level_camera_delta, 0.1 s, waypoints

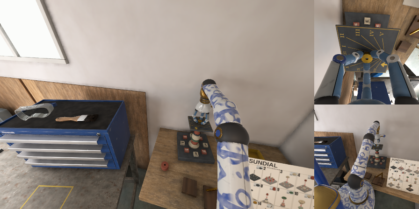R 289 490 574, 1 100 -1, -55 0 -84, 21, tips 0 -18 147, 17 9 147, -16 10 146. Base. Camera 771, 0 53 85, 100 0 0

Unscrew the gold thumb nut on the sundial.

R500500500500495500486t500514493i481488489m519491490 B500500500
